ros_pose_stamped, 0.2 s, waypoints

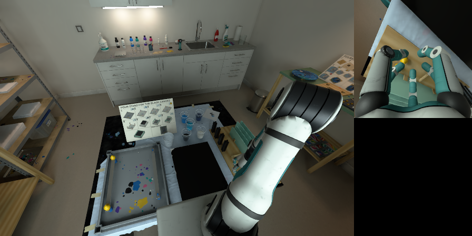R 299 -300 99, 0 1 -100, 96 -28 0, 44, tips 0 -30 147, 28 -10 147, 18 24 147, -18 24 147, -28 -9 147. Base. Camera 21 166 915, 70 -16 -70, -23 -97 0
pose: {position: {x: 0.2993, y: -0.2999, z: 0.0991}, orientation: {x: -0.799, y: -0.601, z: -0.005, w: 0.004}}
gripper: {position: 0.0438}
thumb: {thumb_x: 0.0000, thumb_y: -0.0297, thumb_z: 0.1468}
index: {index_x: 0.0285, index_y: -0.0095, index_z: 0.1469}
middle: {middle_x: 0.0180, middle_y: 0.0240, middle_z: 0.1468}
ring: {ring_x: -0.0178, ring_y: 0.0241, ring_z: 0.1467}
little: {little_x: -0.0282, little_y: -0.0093, little_z: 0.1465}
base: {forward: 0.0000, left: 0.0000, turn_left: 0.000}

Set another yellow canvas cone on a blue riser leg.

pose: {position: {x: 0.3002, y: -0.3469, z: 0.0875}, orientation: {x: -0.800, y: -0.600, z: -0.001, w: 0.002}}
gripper: {position: 0.0443}
index: {index_x: 0.0284, index_y: -0.0098, index_z: 0.1469}
middle: {middle_x: 0.0180, middle_y: 0.0238, middle_z: 0.1468}
ring: {ring_x: -0.0178, ring_y: 0.0242, ring_z: 0.1466}
little: {little_x: -0.0276, little_y: -0.0091, little_z: 0.1465}
